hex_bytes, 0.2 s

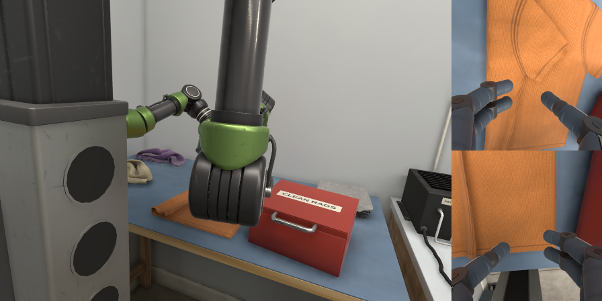R 12 275 718, 0 100 0, 92 1 -40, 41, tips 0 -30 145, 12 29 147, -12 28 147. L -22 281 930, 18 98 -8, 90 -19 -39, 34, tips 0 26 145, 12 -25 147, -12 -25 147. Base. Camera 397, 2 25 97, 100 -7 0

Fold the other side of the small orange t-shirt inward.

9948957EB800800800AC78008008008008008008008008006237327D787D7EF7FCB9E800800800800800800800800800800800800
